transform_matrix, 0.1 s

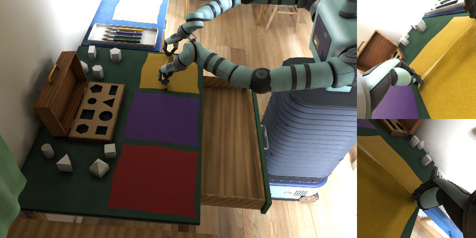R 719 -131 837, 0 0 -100, 100 -4 0, 0, tips 15 42 101, 18 53 105, 5 49 104. L 726 67 840, 0 0 -100, -100 4 0, 0, tips 10 -53 99, 17 -34 102, 2 -44 103. Base. Camera 681 1032 1728, -1 -65 -76, -100 -4 5
right matrix: 0.041 0.999 -0.003 0.719 0.999 -0.041 0.000 -0.131 0.000 -0.003 -1.000 0.837; gripper: 0.000; thumb: 0.015 0.042 0.101; index: 0.018 0.053 0.105; middle: 0.005 0.049 0.104
left matrix: -0.038 -0.999 0.003 0.726 -0.999 0.038 0.001 0.067 -0.001 -0.003 -1.000 0.840; gripper: 0.000; thumb: 0.010 -0.053 0.099; index: 0.017 -0.034 0.102; middle: 0.002 -0.044 0.103
base: 0.000 0.000 0.000

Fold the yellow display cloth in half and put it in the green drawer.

right matrix: 0.040 0.999 -0.004 0.719 0.999 -0.040 0.000 -0.131 0.000 -0.004 -1.000 0.840; thumb: 0.019 0.073 0.078; index: 0.016 0.028 0.092; middle: 0.004 0.038 0.099
left matrix: -0.038 -0.999 0.002 0.726 -0.999 0.038 0.000 0.066 -0.001 -0.002 -1.000 0.842; thumb: 0.016 -0.065 0.088; index: 0.016 -0.023 0.095; middle: 0.004 -0.038 0.100
